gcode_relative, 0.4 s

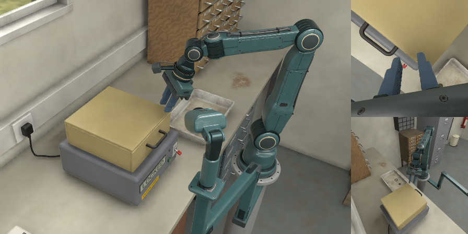R 304 153 293, 30 12 -95, 78 -60 18, 25. Camera -130 997 999, 33 -71 -62, -88 -47 6

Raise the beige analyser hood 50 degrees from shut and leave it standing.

G91 G1 X-31.1 Y24.5 Z-18.8 A-4.2 B-0.8 C26.5 S25.0
